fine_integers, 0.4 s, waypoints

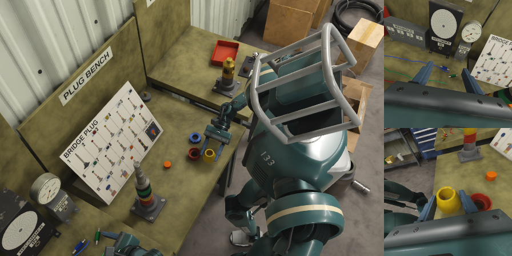R 241 -237 63, 43 78 -45, 88 -47 1, 54. L 601 194 280, 80 -37 -46, -42 -91 1, 69. Base. Camera 324 502 1299, -1 -58 -81, -100 3 -1
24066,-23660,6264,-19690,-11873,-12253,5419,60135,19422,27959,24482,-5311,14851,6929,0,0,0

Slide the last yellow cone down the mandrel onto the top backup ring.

33296,-18307,18327,-19078,-15190,-11144,4629,60135,19435,27941,24483,-5309,14849,6929,-1,-7,-2
